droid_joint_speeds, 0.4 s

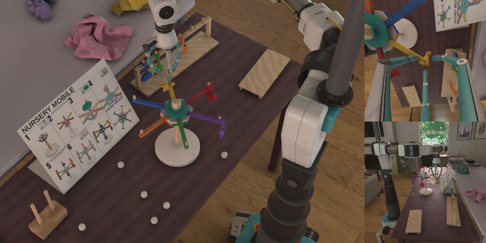R joints 90 40 -92 87 -89 87 -87, 555 -139 238, -2 2 -100, 70 -72 -3, 47, tips 0 -32 200, 25 15 199, -25 15 200. Torso joints 400. Base. Camera -123 904 1574, 31 -52 -79, -86 -50 -1

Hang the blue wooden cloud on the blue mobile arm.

[0.10, -0.01, 0.04, -0.05, 0.05, 0.11, 0.21, 0.72, 0.000, 0.002, -0.001, 0.003, 0.001, 0.000, 0.000, 0.000, 0.000, 0.002, 0.000, 0.000, 0.000]
